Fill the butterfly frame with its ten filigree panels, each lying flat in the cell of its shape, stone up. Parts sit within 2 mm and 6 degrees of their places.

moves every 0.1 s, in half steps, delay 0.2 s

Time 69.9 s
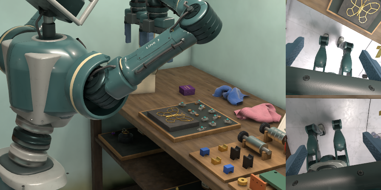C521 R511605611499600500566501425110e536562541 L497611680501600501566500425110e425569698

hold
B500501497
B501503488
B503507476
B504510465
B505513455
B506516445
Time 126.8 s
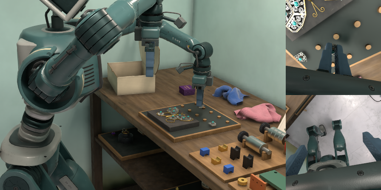C521 R506605578500600501497501400110e476562510 L556672682501600500523500597008e499599726

L442500454500416500500
L444500454500418500500
L444500454499418502500
L442500454499418502500
L446500455500420500500e506488491
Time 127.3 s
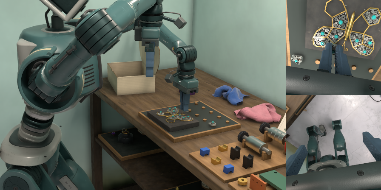C521 R506605578500600501496501400110e476562510 L541672670501600500449500586008e497596727

L454506463500430500500e509492488
L466512473499444502500e508498492
L481518485498468501500e505504495
L495520495
L500514500500498500500
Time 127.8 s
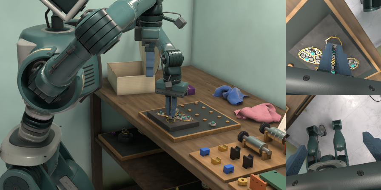C521 R506605578500600501496501400110e476562510 L529674660501600500408501539008e499594725

hold
hold
L498504499
L499510498502502499500
L501512498
L500510500
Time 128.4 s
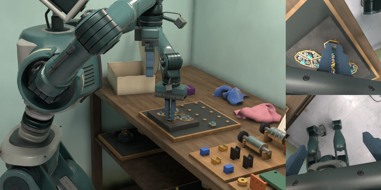C521 R506605578500600501496501400110e476562510 L528676660501600499407501538008e499595724

L500506500
hold
hold
L500502500500500500507
hold
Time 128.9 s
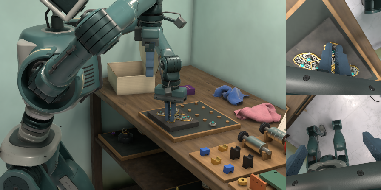C521 R506605578500600501496501400110e476562510 L528678659502600500408501538008e500596724

hold
hold
L498500501
L498490501
L504476501500498500504
L527470501500488500500
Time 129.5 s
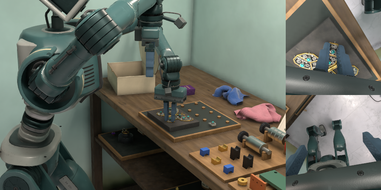C521 R506605578500600501496501400110e476562510 L528678660501600501408501538015e500596724

L553474501500478500500
L576486501499470502500
L591498501499466502500
L597502502500466500500
L595502502500468500500e532504455
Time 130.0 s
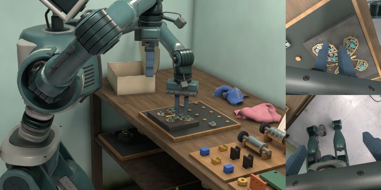C521 R506605578500600501496501400110e476562510 L541672660501600500402500521019e502595721

L590500503500468500500
L582502503500470500500
L564506502501476498500
L543510501501484498500
L520506501501492498500
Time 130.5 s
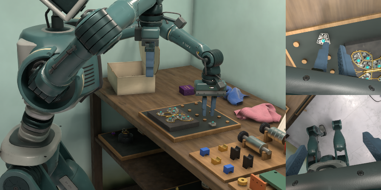C521 R506605578500600500496500400110e476562510 L565672660499600500400499491019e510597709

hold
hold
L500514500500500500500
L501530498
L501534498
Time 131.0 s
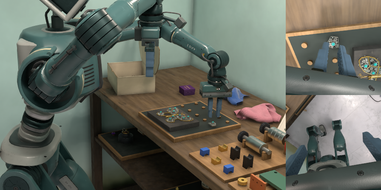C521 R506605578500600501496501400110e476562510 L569674660500600500401500486019e512599705

L500526500
L499518502
L500510500500500500489
hold
hold
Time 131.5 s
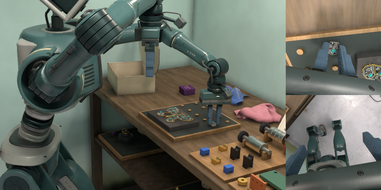C521 R506605578500600501496501400110e476562510 L569681660500600500401500486019e513603704

L500500500500500500497
L500498500
L500486500
L500472500500504500500
L498468501500524500500
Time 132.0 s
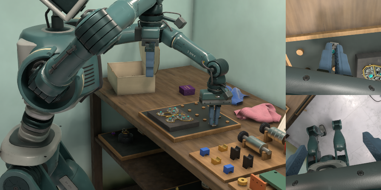C521 R506605578500600501496501400110e476562510 L569680660500600500401500486008e513603704

L491470504500546500500
L481474508498564499500
L470478511498576499500
L463488515500580500500
L461496515500578500500
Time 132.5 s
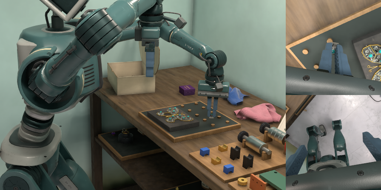C521 R506605578500600501496501400110e476562510 L566673661500600500403500524008e511599708

L459498514500580500500e479494532
L459498516500580500500e477490531
L459500516500580500500
L459502516500580500500
L459500514499580502500
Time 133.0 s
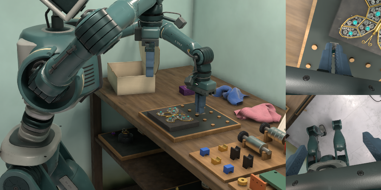C521 R506605578500600501496501400110e476562510 L555671666501600500446500584008e505597717

L459498514499580502500
L461500515500580500500
L459500516500580500500
L459500516500578500500e472500528
L459498514500580500500e473494524
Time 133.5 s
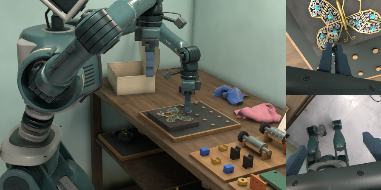C521 R506605578500600501496501400110e476562510 L544672670501600500520500598008e499598726

L461500515500580500500
L459500516500580500500
L459500516499580502500
L461500515501576502500
L470506511502566501500
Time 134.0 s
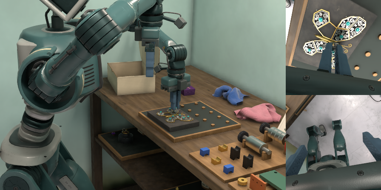C521 R506605578500600501496501400110e476562510 L532672674501600500582499558008e491599733

L480514507500554500500
L489520503500532500500e495502505
L498520501e502500499
L500512500
hold
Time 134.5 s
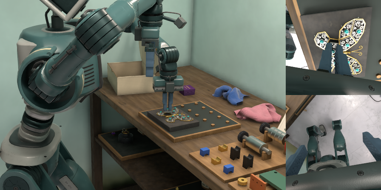C521 R506605578500600501496501400110e476562510 L526675676501600501599498513008e486601737

hold
hold
L500504500
L502510501498498499500
L502512501
L499510502500498500500
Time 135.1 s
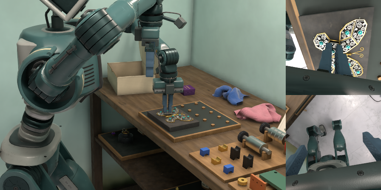C521 R506605578500600501496501400110e476562510 L527677676501600500599499514008e486601737

L500506500
hold
hold
L500502500500500500507
hold
hold
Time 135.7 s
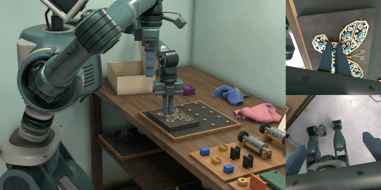C521 R506605578500600501496501400110e476562510 L527678677501600500599499515008e487602737

hold
L498492499
L498476499
L504458491500500500540
L512446478499500502540
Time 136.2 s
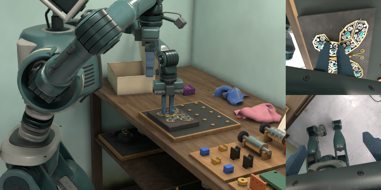C521 R506605578500600501496501400110e476562510 L527677677501600500599499515015e486602737

L519440466499500502540
L526436455500500500540
L527436451500500500540e537462462
L527436451499500502540
L523444459499500502540
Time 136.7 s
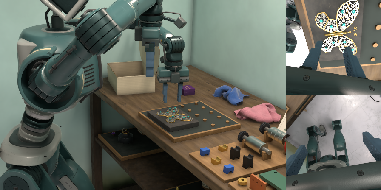C521 R506605578500600500496500400110e476562510 L531661668501600500599499515047e491596733

L519458468500500500540
L511474480500500500540
L504488491500500500500
hold
hold
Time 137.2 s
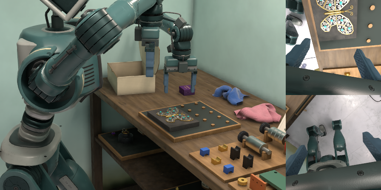C521 R506605578500600500496500400110e476561510 L536649659500600500599500515092e498589724

L500500500
hold
hold
hold
hold
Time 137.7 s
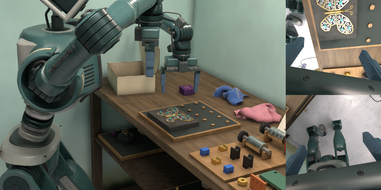C521 R506605578500600501496501400110e476561510 L536649659500600500599500515109e498589724

hold
hold
hold
hold
hold
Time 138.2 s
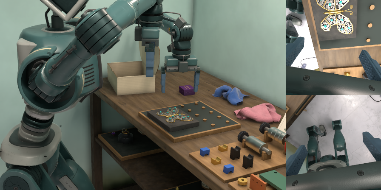C521 R506605578500600501496501400110e476561510 L536649659500600500599500515109e498589724

done
